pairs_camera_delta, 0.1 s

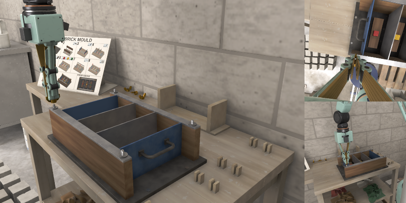R -324 -30 867, 1 94 35, 68 25 -69, 4. Base. Camera 448, -2 -94 -35

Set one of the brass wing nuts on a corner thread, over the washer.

position x=-1 y=+1 z=+1 rotation rx=+0.0 ry=+0.0 rz=-0.1 grip=-4 | base forward=+0 left=+0 turn_left=+0.0
